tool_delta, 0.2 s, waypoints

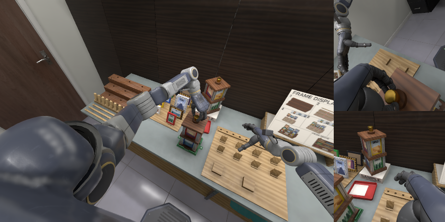R 376 587 338, -51 81 28, 49 0 87, 96, tips 15 -31 112, 21 124 112, 4 125 113, -13 125 109, -29 120 90. L 166 571 461, 0 100 0, -59 0 80, 22, tips 15 -30 124, 24 -66 125, 6 -67 125, -11 -43 56, -22 -41 51. Base. Head 30 48. Camera 874, 0 75 66, 100 0 0

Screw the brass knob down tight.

R500500500500500500500t500500500i500500500m500500499l500502499 L500500500500500504501t500501500i500498500m500498500r500500500l500500500 B500500500
